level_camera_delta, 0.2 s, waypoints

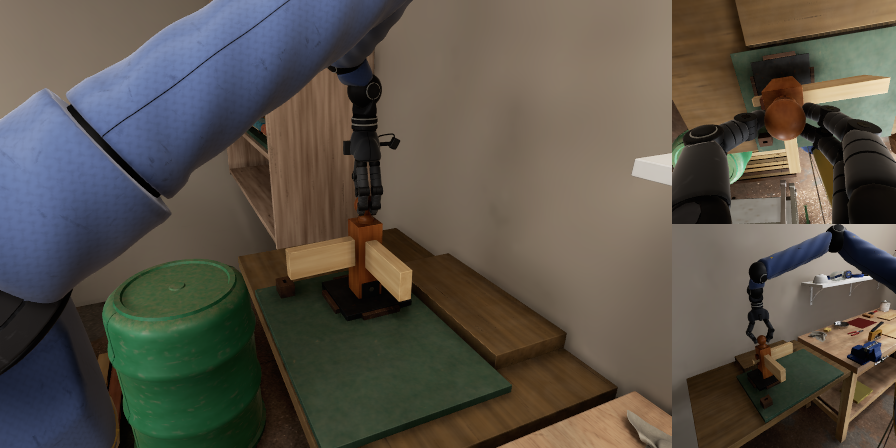R 61 345 986, 0 100 -1, 16 -1 -99, 42, tips 0 -33 176, 15 32 178, -15 31 178. Base. Camera 606, -1 38 93, 100 2 0

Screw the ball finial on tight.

R502500499500594499486t500524492i500481494m500485496 B500500500
